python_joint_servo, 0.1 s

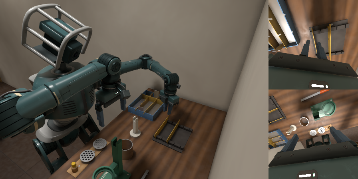R joints 123 19 -87 99 -57 98 -97, 352 -19 307, 0 0 -100, 0 -100 0, 110. L joints 86 77 -83 111 -90 93 103, 397 380 102, -1 0 -100, 94 -34 -1, 25. Torso joints 325. Base. Camera 739 -400 741, -51 69 -51, 80 60 1
right.servo_j([2.144, 0.330, -1.516, 1.730, -0.993, 1.708, -1.685])
right.gripper.move(0.110)
left.servo_j([1.494, 1.352, -1.450, 1.930, -1.564, 1.627, 1.799])
left.gripper.move(0.025)
torso.move(0.325)
base.move(0.000, 0.000, 0.000)

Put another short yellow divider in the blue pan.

left.servo_j([1.531, 1.241, -1.488, 1.855, -1.563, 1.624, 2.001])
